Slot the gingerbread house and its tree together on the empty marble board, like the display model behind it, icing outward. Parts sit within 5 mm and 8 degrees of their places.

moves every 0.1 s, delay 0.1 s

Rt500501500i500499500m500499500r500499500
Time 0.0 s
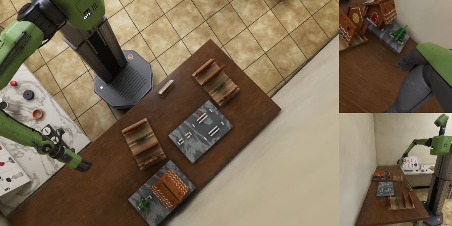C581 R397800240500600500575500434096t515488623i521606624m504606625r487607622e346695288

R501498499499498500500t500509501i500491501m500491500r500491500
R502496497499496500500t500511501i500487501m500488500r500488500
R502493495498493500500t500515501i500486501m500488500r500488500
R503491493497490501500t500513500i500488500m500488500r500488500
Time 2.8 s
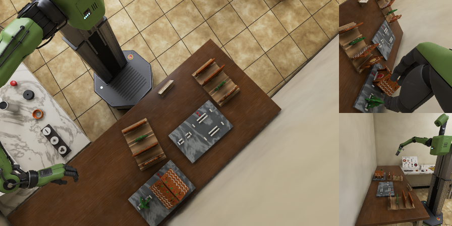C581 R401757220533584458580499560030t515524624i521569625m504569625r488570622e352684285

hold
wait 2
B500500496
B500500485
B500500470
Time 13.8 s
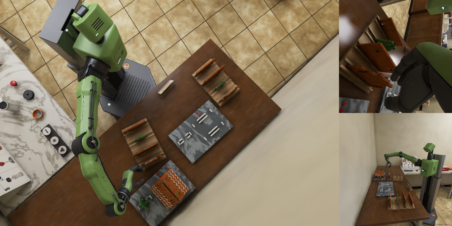C581 R470803219563577511468513594030t515524624i521569625m504569625r488570622e420750254

R507494520503482503500
R507500519503484504500
R507511515503488506500
R505520511502493506500
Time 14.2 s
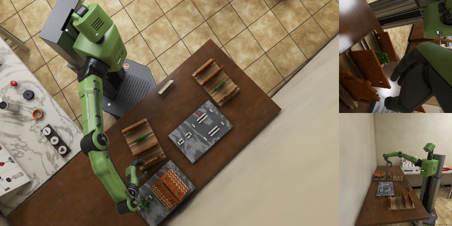C581 R473803228552580529444506583030t515524624i521569625m504569625r488570622e431749256

R505522507500497505500
R504518504
R503510502499500501500
hold
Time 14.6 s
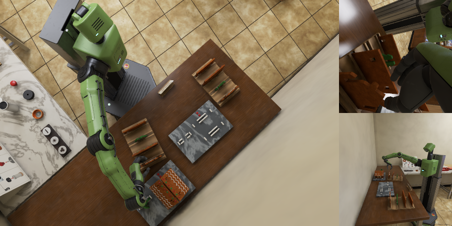C581 R475810230548582531441504581030t515524624i521569625m504569625r488570622e435751256

hold
R500500500
R500501500
R501506502500500499500
R503512505500500498500
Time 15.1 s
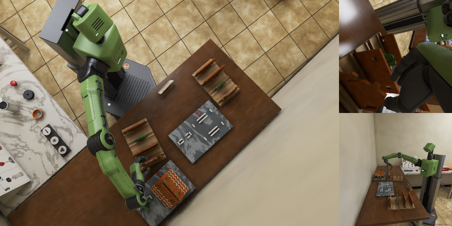C581 R475811230548582531441504581030t515524624i521569625m504569625r488570622e435751256

R506517506499501498500
R507520507498501499500
R508520507498501501500
R508518506497500503500
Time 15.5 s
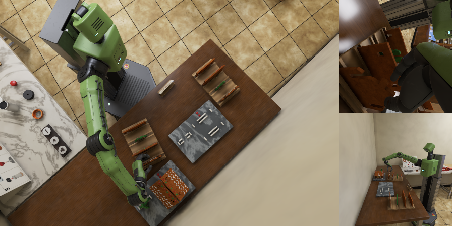C581 R478819233549582528442506581030t515524624i521569625m504569625r488570622e435751256

R508514505497500503500
R507511504498500503500
R503506502
hold
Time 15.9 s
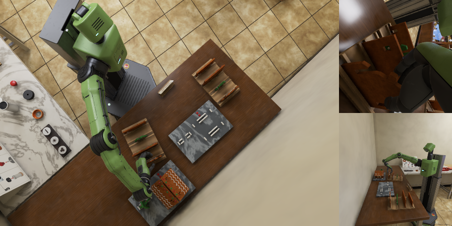C581 R480824235546585526442507581030t515524624i521569625m504569625r488570622e438752257

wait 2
R501500500
hold
R500500500500500500500t500506501i501497501m499496501
R500500500t502514497i501492498m500493497
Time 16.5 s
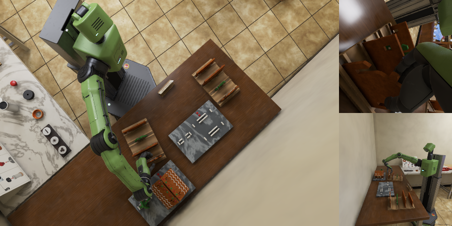C581 R480824235546585526442507581030t515524624i521569626m504569625r488570622e438752257

Rt502515497i501492498m500493497
Rt502516496i500492498m501493497
Rt502512497i500493498m500493497
Rt502511497i499493498m500493497
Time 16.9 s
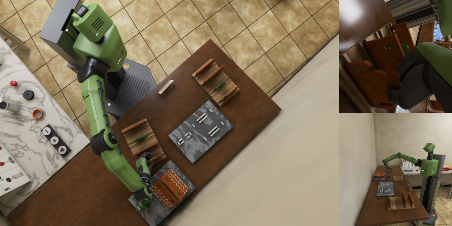C581 R480824235546585526442507581006t517540622i522561624m504561622r488570622e438752257

Rt502513496m500493497
Rt501514494m501493497
Rt501514494m501494497
Ri500493498
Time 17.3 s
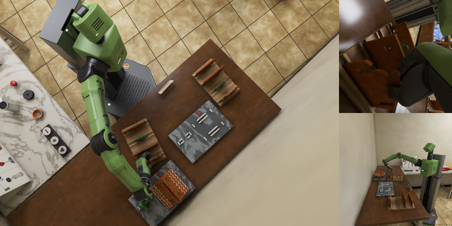C581 R480824234546585526442507581003t517542622i522561624m504559622r488570622e438752257

hold
hold
R500492500
R500484499501500500500
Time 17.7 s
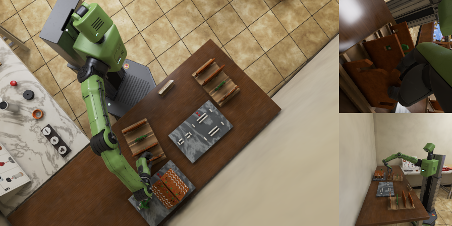C581 R480824235546585526442507581003t517542622i522561624m505559622r488570622e438752257

R500476499501500500500
R500473500501501500500
R502475501500506497500
R504482503500510494500
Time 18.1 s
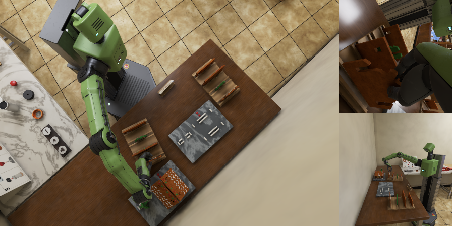C581 R481814234547584526443506582003t518543622i522561624m505559621r488570622e435748257

R506491505500514492500
R509498505499516491500
R512501505500516490500
R514501506500516490500
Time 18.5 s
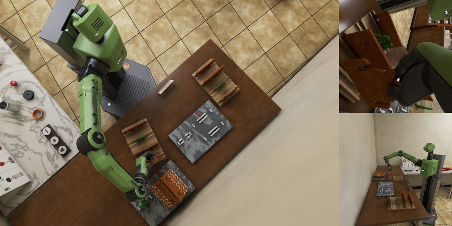C581 R484811235561578514462512592003t518543622i522561624m505559621r488570622e422744256

R515500506501515491500
R515499505501515491500
R516499504501515490500
R516498504502515490500
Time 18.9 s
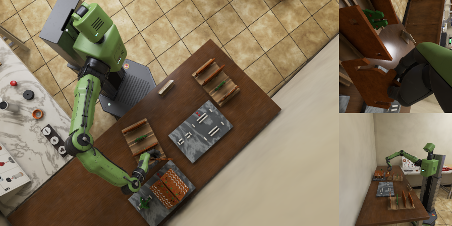C581 R491811237572569500486515598003t518543622i522561624m505559621r488570622e411745255

R516496503502515491500
R516494502503515491500
R515493500503515491500
R514493499503515491500
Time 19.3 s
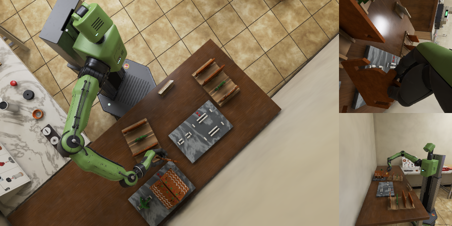C581 R498809237579559485510512599003t518543622i522561624m505559621r488570622e402749254

R514493497504515491500
R513492496504516491500
R512492494504516491500
R510491493504516491500
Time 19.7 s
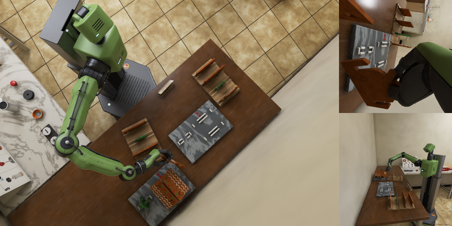C581 R504805235581551469533504594003t518543622i522561624m505559621r488570622e396755254

R509493491505516491500
R508492488505516491500
R506493486505516492500
R504493485505516492500
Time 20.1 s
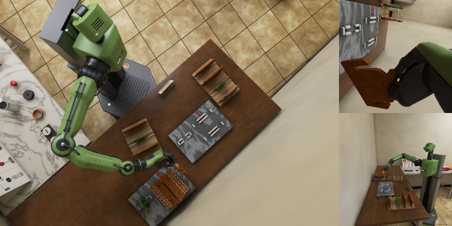C581 R508802230578543454554492584003t518543622i522561624m505559621r488570622e392763253

R502495484505516493500
R501496484505515493500
R500497484504513494500
R499499486504511496500
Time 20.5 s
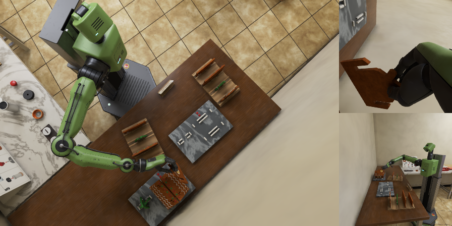C581 R508799223570540440570480568003t518543622i522561624m505559621r488570622e389770253

R498500489503508497500
R498499493502506497500
R499500496
hold
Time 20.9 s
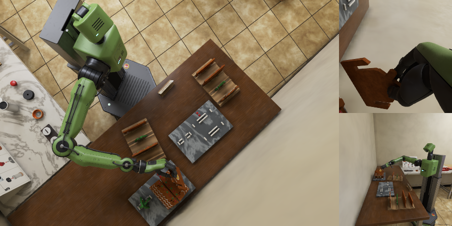C581 R507799218565540435576474559003t518543622i522561624m505559621r488570622e389773253

R500500500
hold
hold
hold
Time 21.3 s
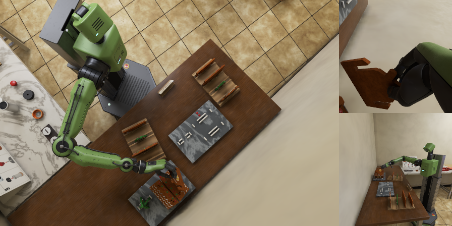C581 R507799218565539435576474559003t518543622i522561624m505559621r488570622e389773253

hold
R500498500
R500494501500501500500e501494499
R500489501e500489500
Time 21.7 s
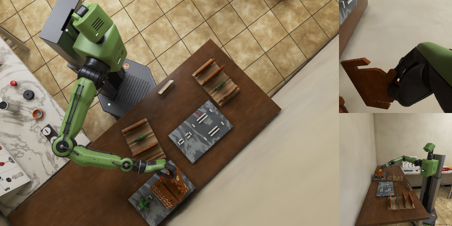C581 R507798218564540434576474559003t518543622i522561624m505559621r488570622e389772253

R500484501500500500500e500484500
R500480500e500480500
R500475500e501475500
R500471500e501472500
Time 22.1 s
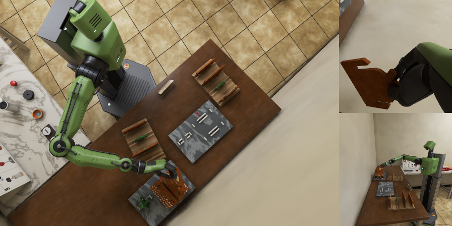C581 R507790218564540434576474559003t518543622i522561624m505559621r488570622e389763253

R500472501e501473500
R499474501e500475500
R499476501e500476500
R499477500e500477500
